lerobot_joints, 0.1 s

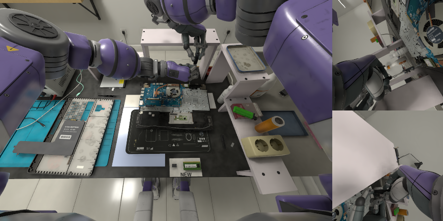R joints 127 -2 -118 48 86 -116 94, 560 -119 199, -51 -26 -82, 44 -90 2, 5, tips 14 38 123, 23 56 124, 4 59 124, -10 43 56. L joints 115 16 -128 75 -129 -44 131, 563 -130 142, 63 -76 -14, 76 65 -6, 0, tips 16 -39 106, 18 -56 109, 7 -45 62, -10 -43 56. Torso joints 381. Base. Head 0 63. Camera 163 0 500, 46 0 -89, 0 -100 0
{"right_j1.pos": 127.2, "right_j2.pos": -1.5, "right_j3.pos": -117.6, "right_j4.pos": 48.3, "right_j5.pos": 85.8, "right_j6.pos": -116.0, "right_j7.pos": 93.8, "right_grip.pos": 5, "right_thumb_x.pos": 13.9, "right_thumb_y.pos": 37.8, "right_thumb_z.pos": 123.3, "right_index_x.pos": 23.5, "right_index_y.pos": 55.6, "right_index_z.pos": 124.4, "right_middle_x.pos": 4.3, "right_middle_y.pos": 59.1, "right_middle_z.pos": 124.1, "right_ring_x.pos": -9.9, "right_ring_y.pos": 43.3, "right_ring_z.pos": 55.9, "left_j1.pos": 115.0, "left_j2.pos": 16.4, "left_j3.pos": -128.2, "left_j4.pos": 74.8, "left_j5.pos": -128.7, "left_j6.pos": -43.8, "left_j7.pos": 130.8, "left_grip.pos": 0, "left_thumb_x.pos": 16.0, "left_thumb_y.pos": -38.7, "left_thumb_z.pos": 105.7, "left_index_x.pos": 18.5, "left_index_y.pos": -55.6, "left_index_z.pos": 108.8, "left_middle_x.pos": 6.7, "left_middle_y.pos": -44.9, "left_middle_z.pos": 62.5, "left_ring_x.pos": -10.3, "left_ring_y.pos": -43.4, "left_ring_z.pos": 56.0, "t1.pos": 381.2, "forward.pos": 0.0, "left.pos": 0.0, "turn_left.pos": 0.0, "pan.pos": -0.1, "tilt.pos": 62.9}

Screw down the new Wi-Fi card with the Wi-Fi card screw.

{"right_j1.pos": 127.1, "right_j2.pos": -4.6, "right_j3.pos": -122.9, "right_j4.pos": 41.1, "right_j5.pos": 91.7, "right_j6.pos": -115.5, "right_j7.pos": 93.7, "right_grip.pos": 0, "right_thumb_x.pos": 20.7, "right_thumb_y.pos": 60.5, "right_thumb_z.pos": 113.4, "right_index_x.pos": 22.8, "right_index_y.pos": 52.5, "right_index_z.pos": 123.4, "right_middle_x.pos": 5.6, "right_middle_y.pos": 45.2, "right_middle_z.pos": 117.5, "right_ring_x.pos": -9.9, "right_ring_y.pos": 43.4, "right_ring_z.pos": 55.9, "left_j1.pos": 115.8, "left_j2.pos": 13.5, "left_j3.pos": -131.4, "left_j4.pos": 69.1, "left_j5.pos": -132.7, "left_j6.pos": -50.6, "left_j7.pos": 135.9, "left_grip.pos": 0, "left_thumb_x.pos": 21.6, "left_thumb_y.pos": -64.6, "left_thumb_z.pos": 84.4, "left_index_x.pos": 25.9, "left_index_y.pos": -27.4, "left_index_z.pos": 84.4, "left_middle_x.pos": 6.7, "left_middle_y.pos": -44.9, "left_middle_z.pos": 62.4, "left_ring_x.pos": -10.3, "left_ring_y.pos": -43.5, "left_ring_z.pos": 56.0, "t1.pos": 379.3, "forward.pos": 0.0, "left.pos": 0.0, "turn_left.pos": 0.0, "pan.pos": -0.1, "tilt.pos": 62.8}
